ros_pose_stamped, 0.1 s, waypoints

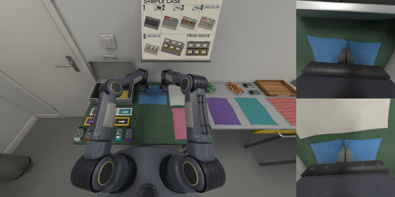R 637 -139 13, 0 0 -100, -100 5 0, 2. L 648 43 13, 1 0 -100, 100 -5 1, 2. Base. Head 0 52. Camera 48 0 705, 61 0 -79, 0 -100 0
right_pose: {position: {x: 0.6367, y: -0.1392, z: 0.0134}, orientation: {x: -0.687, y: 0.726, z: -0.001, w: 0.001}}
right_gripper: {position: 0.0021}
left_pose: {position: {x: 0.6475, y: 0.0427, z: 0.0133}, orientation: {x: 0.724, y: 0.690, z: 0.002, w: 0.002}}
left_gripper: {position: 0.0020}
base: {forward: 0.0000, left: 0.0000, turn_left: 0.000}
head: {pan: 0.001, tilt: 0.909}

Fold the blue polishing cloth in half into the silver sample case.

right_pose: {position: {x: 0.6328, y: -0.1393, z: 0.0157}, orientation: {x: -0.689, y: 0.724, z: -0.020, w: 0.021}}
right_gripper: {position: 0.0000}
left_pose: {position: {x: 0.6430, y: 0.0430, z: 0.0162}, orientation: {x: 0.725, y: 0.688, z: 0.022, w: 0.022}}
left_gripper: {position: 0.0000}
head: {pan: 0.006, tilt: 0.907}
